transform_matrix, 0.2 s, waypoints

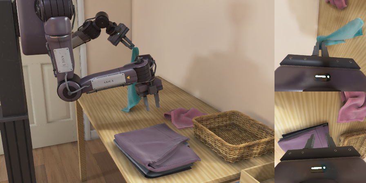R 466 -188 142, 21 0 -98, 98 0 21, 40. L 492 143 358, 74 1 -67, -67 -1 -74, 7. Base. Camera -56 -1259 623, 36 87 -33, 92 -38 1
right matrix: 0.001 0.977 0.213 0.466 1.000 0.000 -0.003 -0.188 -0.003 0.213 -0.977 0.142; gripper: 0.040
left matrix: 0.014 -0.669 0.743 0.492 -1.000 -0.009 0.011 0.143 -0.001 -0.743 -0.669 0.358; gripper: 0.007
base: 0.000 0.000 0.000

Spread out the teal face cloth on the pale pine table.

right matrix: 0.001 0.977 0.213 0.466 1.000 0.000 -0.004 -0.188 -0.004 0.213 -0.977 0.143
left matrix: 0.014 -0.668 0.744 0.493 -1.000 -0.010 0.010 0.136 0.001 -0.744 -0.668 0.358; gripper: 0.005
base: -0.001 0.007 0.002
